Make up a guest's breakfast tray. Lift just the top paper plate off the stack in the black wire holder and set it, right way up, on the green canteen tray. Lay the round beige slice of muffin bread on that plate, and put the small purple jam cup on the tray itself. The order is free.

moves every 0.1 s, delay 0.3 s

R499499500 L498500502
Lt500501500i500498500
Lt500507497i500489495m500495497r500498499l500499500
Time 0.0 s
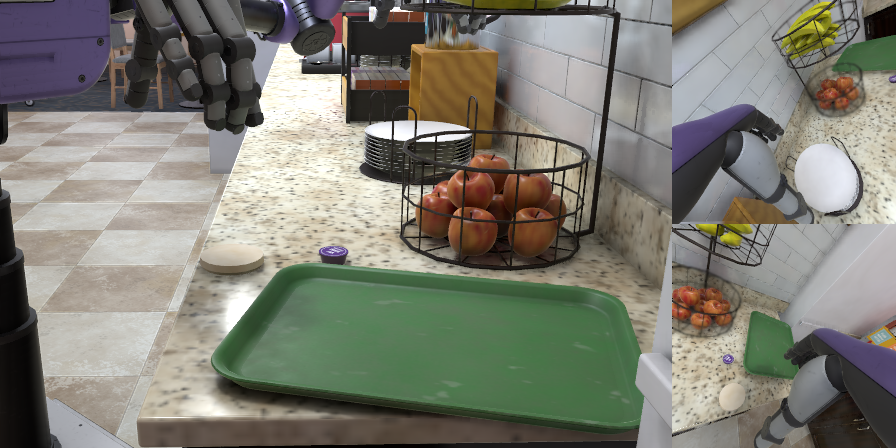C518 R457536479500600500578500437168t526482716i537682718m507683719r478684713l451681680e351477410 L545520637500600500421500562168t526519716i537318718m507317719r478316713l451319680e480529738

Lt500516492i500482489m500488492r500491494l500494497
Lt508519489i500480486m500481487r500482488l501490494
Lt502516490i500484488m500489490r500487490l501485489
Lt497511492i500489491m500488491r500485489l500482486
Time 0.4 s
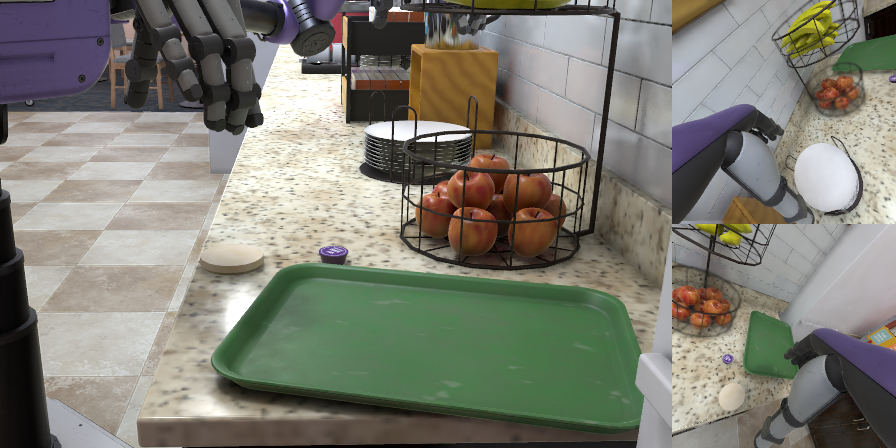C518 R458536479500600500578500438168t526482716i537682718m507683719r478684713l451681680e351477410 L545520636500600500421500562168t527525713i537311716m507312716r478313711l451318679e480529738

Lt490506496i500495495m500493495r500491493
Lt497503497
Rt500501500i500499500m500499500r500499500l500499500
R502503503500498500500t500509501i500491501m500491500r500491500l500494504 L499504499500503500500
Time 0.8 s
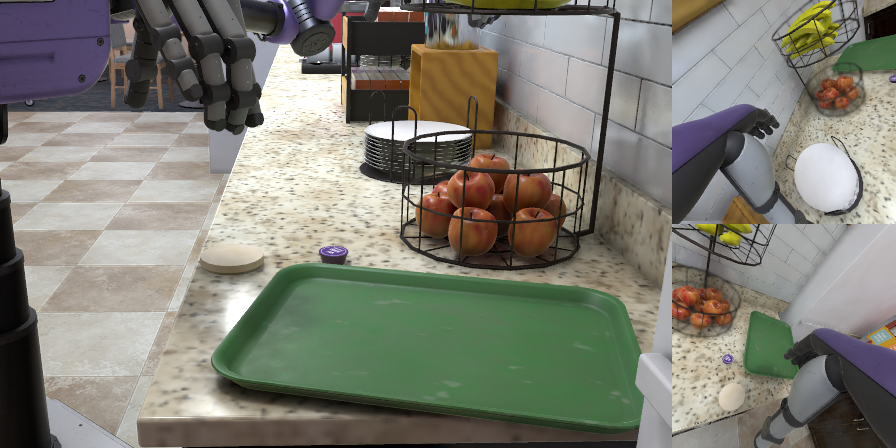C518 R458536479500600500578500438168t526482716i537682718m507683719r478684713l451681680e351477410 L545520636500600500421500562168t526543702i537294702m507295703r478294697l452300666e480529738

R508508506500495500500t500512501i500486501m500488500r500488500l500492504 L498511498500507500500
R514514508500493500500t500516501i500486500m500488500r500488500 L498519496500510500500
R517517509500492499500t500513500i500489500m500488500r500488500 L499525495499513500500
R517517509500491499500t500513500i500488500m500488500r500488500l500499501 L498527494499515500500
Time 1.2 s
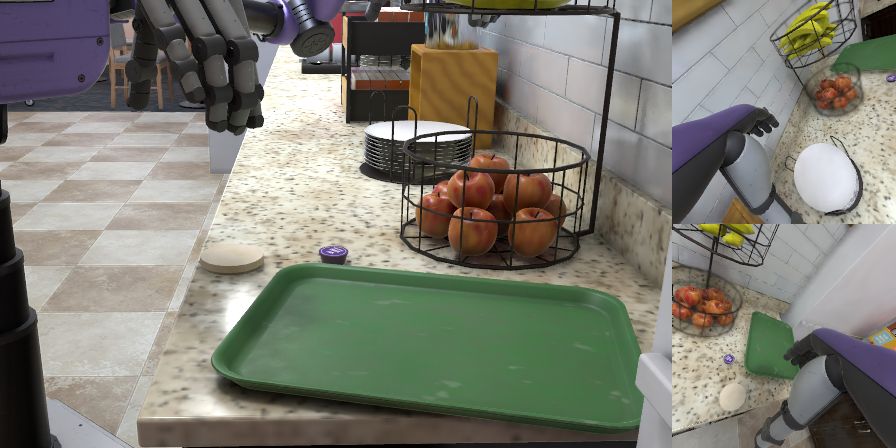C518 R459537480500600500580500441158t526490717i537673720m507675719r478676713l451675683e352478410 L545522636500600500425500566168t525543701i537294701m507293702r478292696l451297664e480532737

R517517509500491498500t500513500i500487500m500488500r500488500l500498501 L497526494499515500500
R517517509500491498500t500514500i500488500m500488500r500488500l500496502 L497525494500515500500
R517517509500491498500t500512500i500488500m500488500r500488500l501493503e506520500 L497527494500515500500
R517517509501491498500t500510500i500488500m500488500r500488500l500496502e504517500 L498527494500514500500
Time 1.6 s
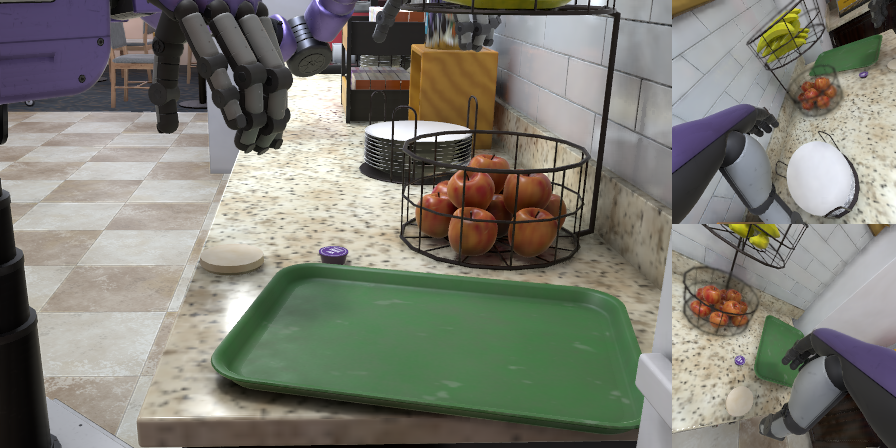C518 R467545484499600499588501452126t526507718i537656719m507660719r478661713l451672685e355484411 L545534633501600499441501581168t525543701i537294701m507293702r478292696l451297664e479544734

R517517509501492497500t500509500i500488500m500488500r500488500l500495502e504519500 L498526495499514500500
R517517509500492497500t500509500i500488500m500488500r500488500l500493503 L498522496499512500500
R518516508500491497500t500509500i500488500m500488500r500488500l500492503 L498516496499508500500
R518516509501491498500t500508500i500488500m500488500r500488500l500490503 L498509498500504500500
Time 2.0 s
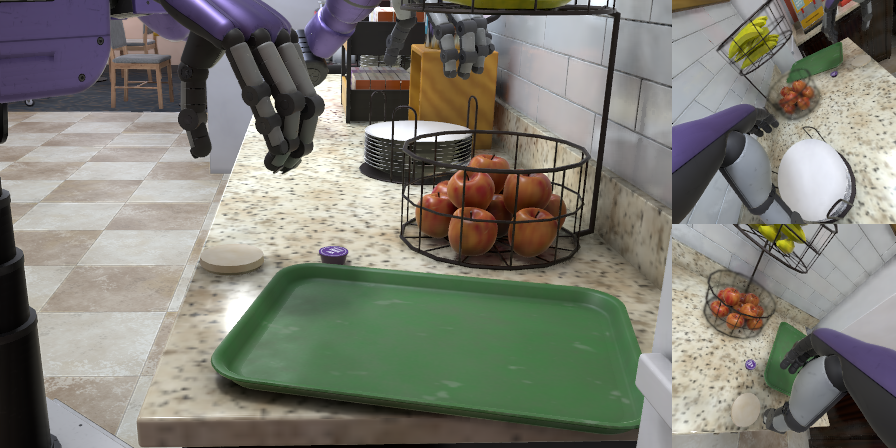C518 R475553488499600499594501466096t526521718i537641719m507645719r478645713l451666687e358488413 L544546630500600499463501593168t525543701i537294701m507293702r478292696l451297664e477551732

R517518508501491498500t500508500i500490500m500488500r500488500l500485501
R517518508501492497500t500508500i500495500m500490500r500495500l500487500
R517517508501492497500t500508500i500497500m500495500r500495500l500490500 L499498501499500499500
R518516508500491497500t500500499i500497500m500499500r500497500l500488500
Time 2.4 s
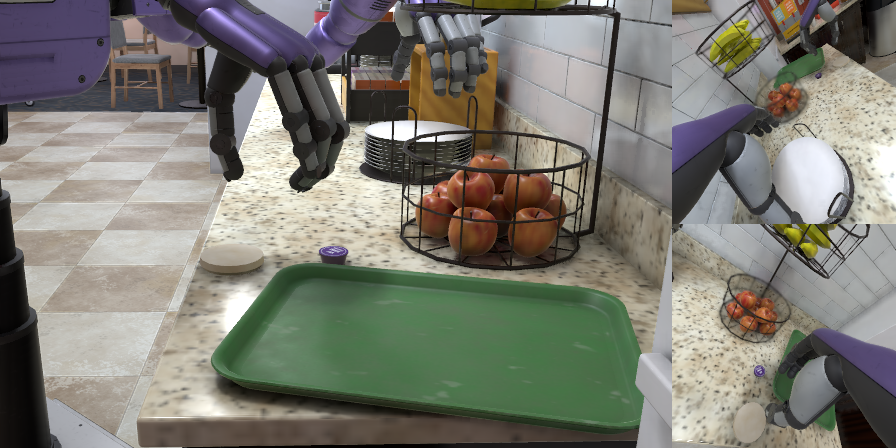C518 R484561491499600499598501480071t526531718i537626719m507630719r478630713l452652692e362494415 L544551629500600499471501596168t525543701i537294701m507293702r478292696l451297664e476554731

R519516508500491497500t501509498i500492499m500497499l500484500e507518505 L498499500500500500500
R518517507501492497500t500502500i501500500m500499500l500494500
R518516506501492497500i500502500l500495500
R516515506500492497500t499497501i500503500l500497500 L499499501
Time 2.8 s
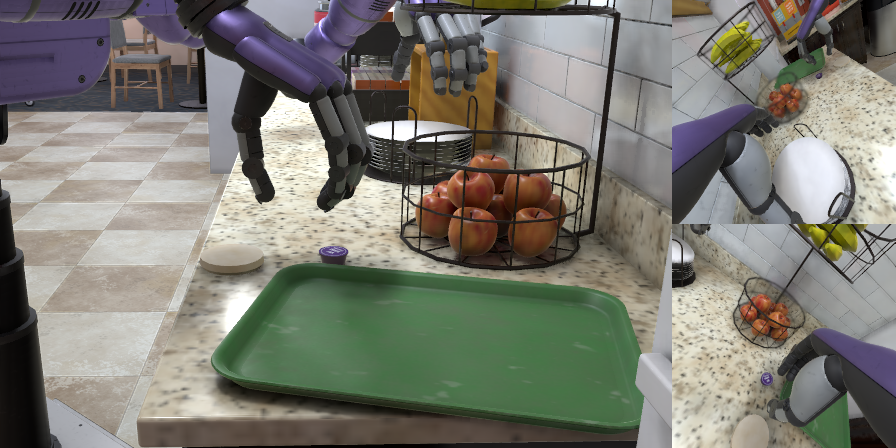C518 R493569495499600498600501494060t527537717i537621719m507624719r478625713l452634691e366500417 L544551629501600498471502596168t525543701i537294701m507293702r478292696l451297664e476555731

R514513505500494497500t500508499i499495499m500497499
R509507503501497497500t500499500i500501500m499500500
R502502501501499498500t500506500i500498500m500498500
Rt500497501i500504501m500502501
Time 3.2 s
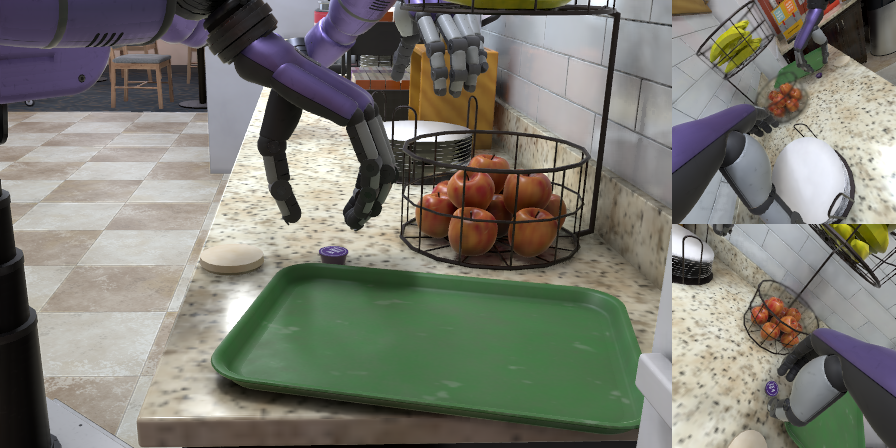C518 R500576497500600498600500507056t526540717i537621719m507623719r478624713l452629691e369505420 L544551629501600498471502596168t525543701i537294701m507293702r478292696l451297664e476554731

hold
R499499501
hold
hold
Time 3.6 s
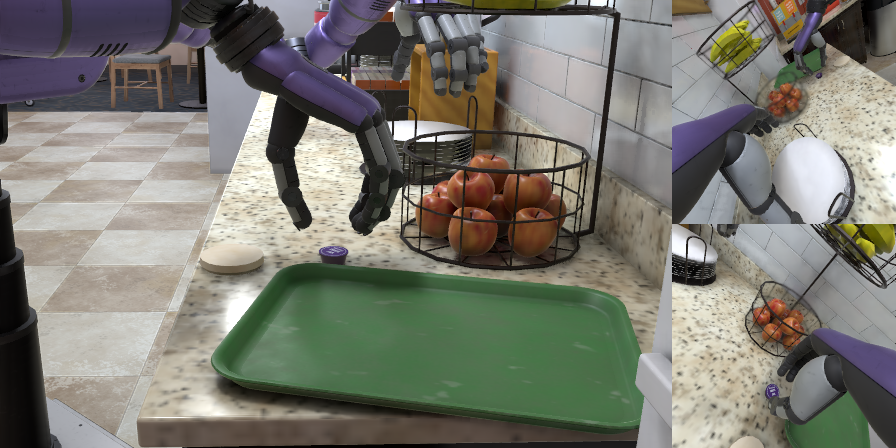C518 R501577497502600499600498508055t527542718i536622719m507623719r478624713l452628691e369506420 L544551629501600498471502596168t525543701i537294701m507293702r478292696l451297664e476554731

R498498502 L497498501
hold
hold
hold
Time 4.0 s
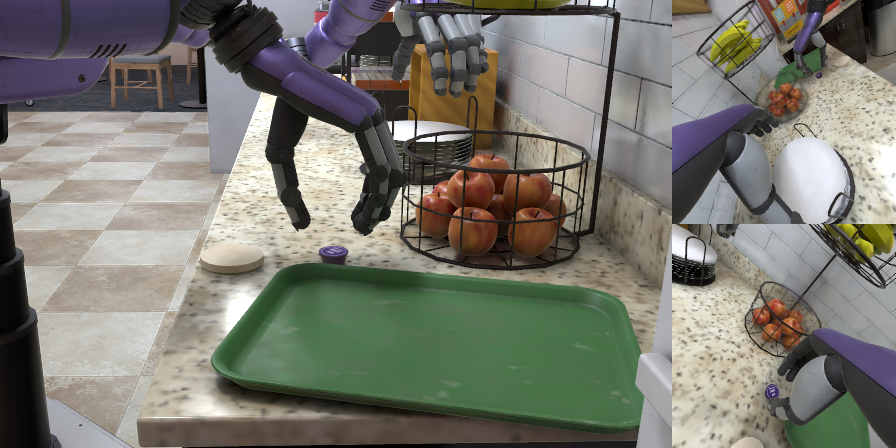C518 R501577498502600499600498508056t527541718i536623720m507623720r478624713l452628691e369506420 L544551629501600498471502596168t525543701i537294701m507293702r478292696l451297664e476554731

R499501500t500501500i500499500m500499500r500499500l500499500
R499507499t500502500r500495500l500495500
R499514498t500504499i500497499m500498499
R499519499t500501500i500499500m500499500l500496500e503514503 L498499500
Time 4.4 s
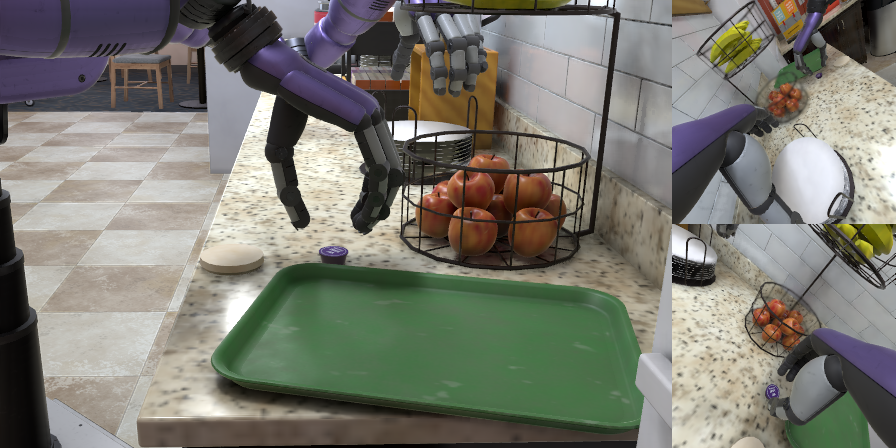C518 R501577498502600499600498508056t527541718i536623720m507623720r478624713l452628691e369506420 L544551629501600498471502596168t525543701i537294701m507293702r478292696l451297664e476554731

R499519500t500503500i500498500m500498500
R499515501t500502500m500499500 L498499501
R498511500i500497500m500497500
Ri500498500m500499500
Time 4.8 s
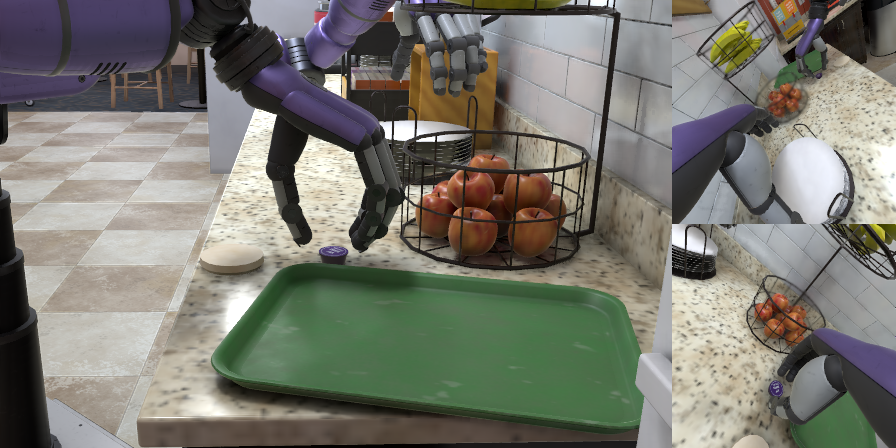C518 R501584497502600499600498508052t527544717i536621719m507622719r478620713l452623691e369510420 L544551629501600498471502596168t525543701i537294701m507293702r478292696l451297664e476554731

R499500501m500498500
Rt500502500i500499500
R499499501499500500500t499501500i500497500m500497500r500497500l500496500
Rt499503500i500495500m500495500r500495500l500495500
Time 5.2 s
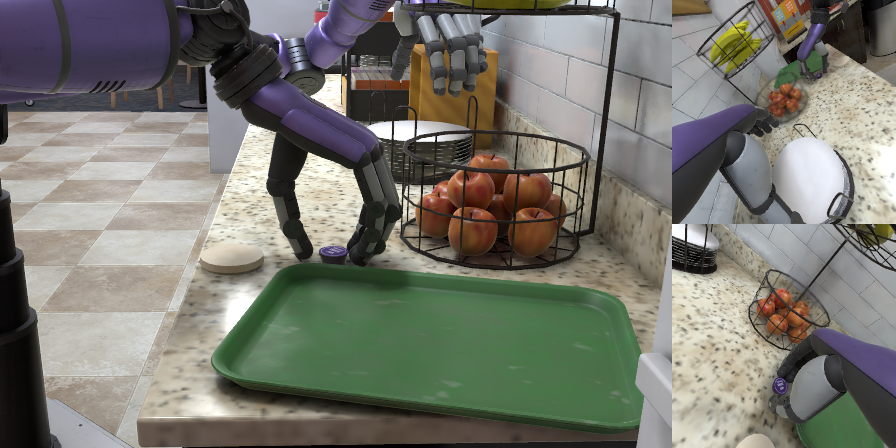C518 R501588497502600499600498508047t527546717i536618719m507619719r478619713l452623691e368512419 L544551629501600498471502596168t525543701i537294701m507293702r478292696l451297664e476554731

Rt499503500i500495500m500495500l500495500
Ri500495500m500495500r500495500l500495500
Rt500503500i500495500m500495500r500495500l500495500
Rt500503500i500495500m500495500r500495500l500495500
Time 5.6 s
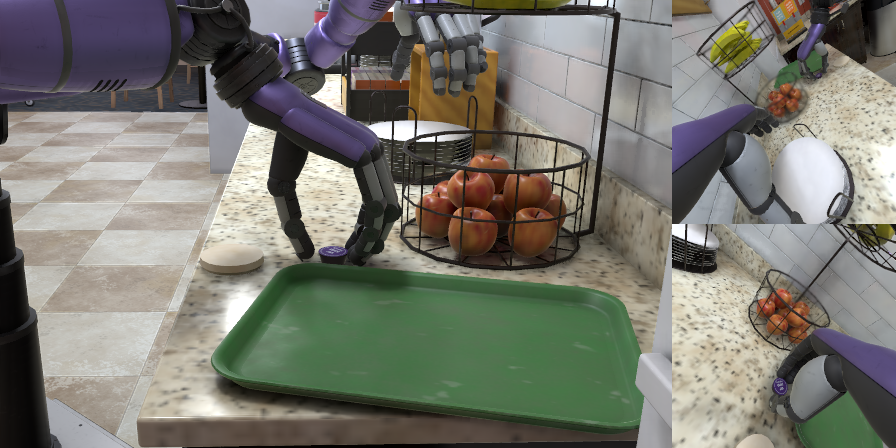C518 R501588497502600499600498508039t526549717i536613719m507614719r478615713l452618691e368512420 L544551629501600498471502596168t525543701i537294701m507293702r478292696l451297664e476554731

Rt500498500i501500500m500495500r500495500l500495500
Rt500498500m500495500r500495500l500495500
Rt500502500i500498500m500500499r500495500l500495500
Rt501506499i500496499
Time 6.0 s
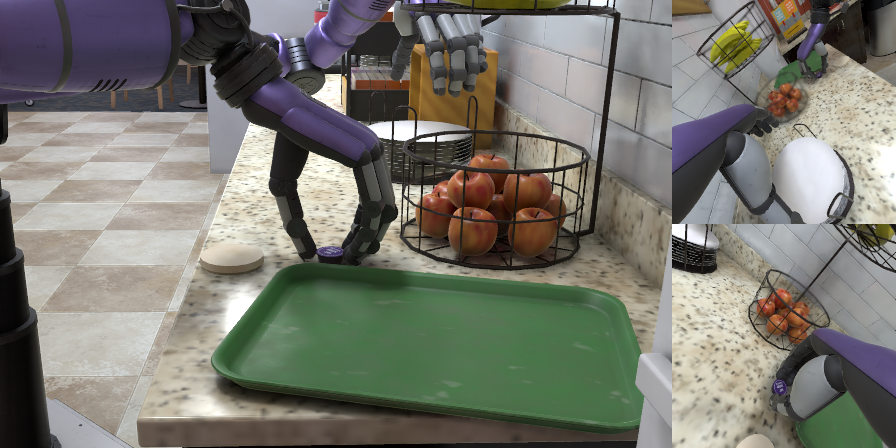C518 R501587497502600499600498508034t526549718i537611720m507609719r478609713l452612691e368512420 L544551629501600498471502596168t525543701i537294701m507293702r478292696l451297664e476554731

R499498501
R499491501r500499500
R499482501m500499500
R499474501t500503500
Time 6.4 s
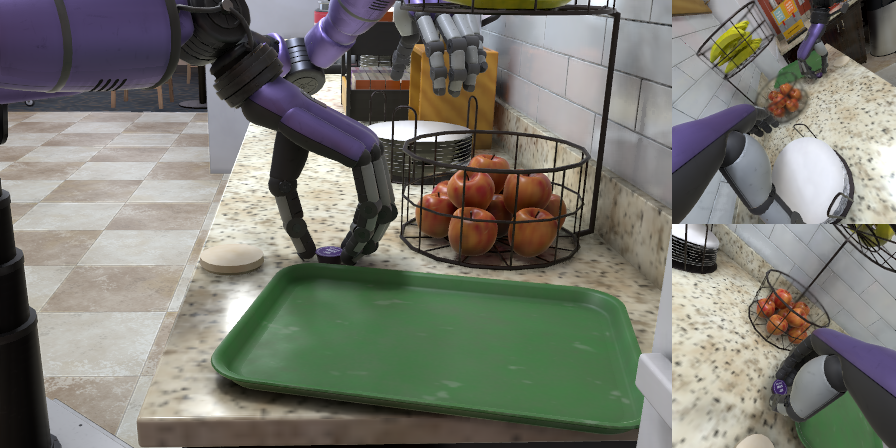C518 R501587497502600499600498508034t526550717i537610719m507609719r478604713l452607691e368512420 L544551629501600498471502596168t525543701i537294701m507293702r478292696l451297664e476554731

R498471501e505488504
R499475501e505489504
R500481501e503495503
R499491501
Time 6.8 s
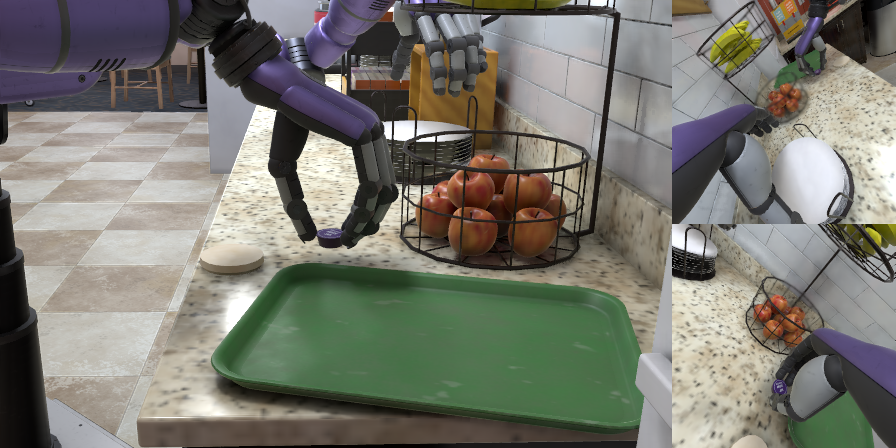C518 R501576497502600499600498508034t526550718i537610719m507609719r478604713l452607691e368507420 L544551629501600498471502596168t525543701i537294701m507293702r478292696l451297664e476554731

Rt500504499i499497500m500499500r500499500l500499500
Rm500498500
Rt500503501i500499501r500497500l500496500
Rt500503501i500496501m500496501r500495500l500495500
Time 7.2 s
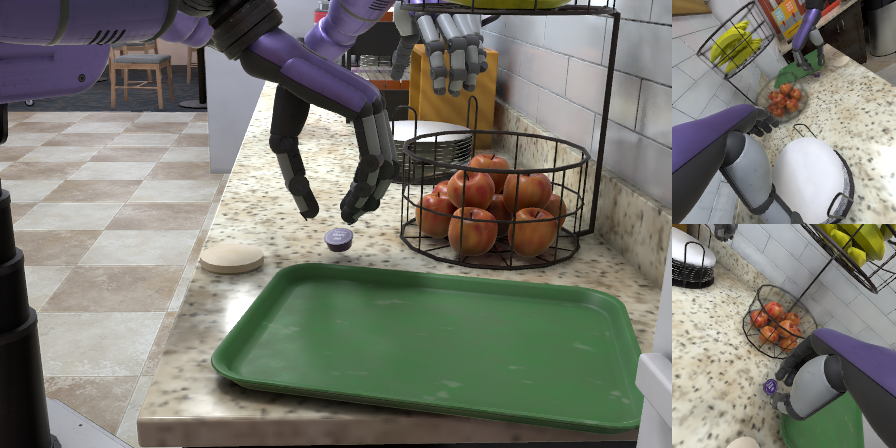C518 R501573497502600499600498508029t526553717i537607719m507608719r478604713l452607691e369503420 L544551629501600498471502596168t525543701i537294701m507293702r478292696l451297664e476554731

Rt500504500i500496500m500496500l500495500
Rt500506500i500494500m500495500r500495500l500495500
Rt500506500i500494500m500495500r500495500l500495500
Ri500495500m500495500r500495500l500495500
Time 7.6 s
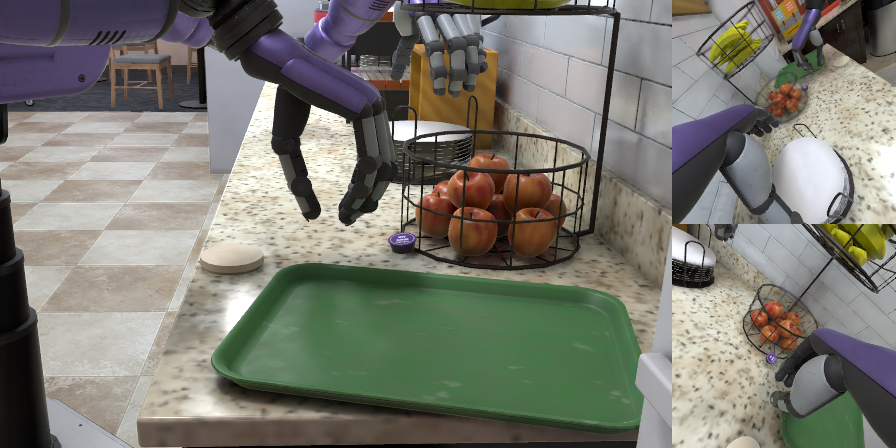C518 R501573497502600499600498508021t527557718i536603720m507605719r478599713l452602691e369504420 L544551629501600498471502596168t525543701i537294701m507293702r478292696l451297664e476554731

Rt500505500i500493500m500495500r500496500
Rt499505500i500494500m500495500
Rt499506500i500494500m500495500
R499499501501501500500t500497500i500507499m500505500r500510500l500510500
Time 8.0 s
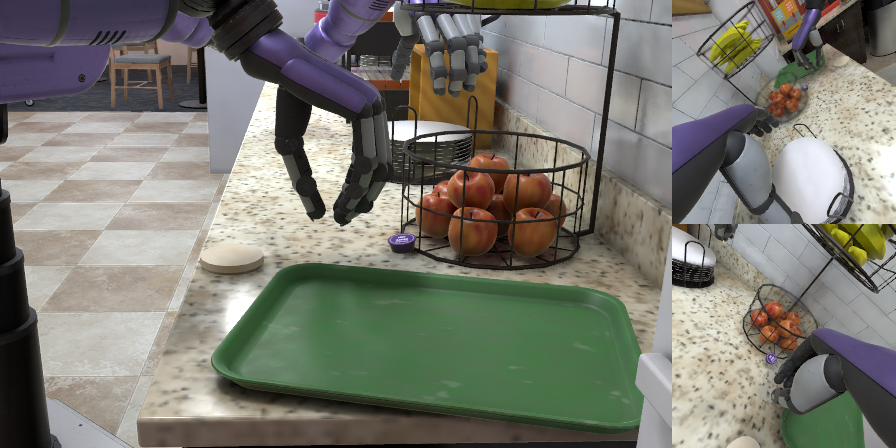C518 R501573497502600499600498508009t527563718i537597720m507598719r478593713l452596691e369504420 L544551629501600498471502596168t525543701i537294701m507293702r478292696l451297664e476554731

R501500501502507499500t500487500i500517500m500515500r500511499l500517500
R503500501504513497500t500478500i500525501m500514499r500518500l498522500
R504501503505516497500t500474500i500526500m500517499r500519500l500519501
R503501503504516498500t500478500i500519499m500523500r500525501l499522500
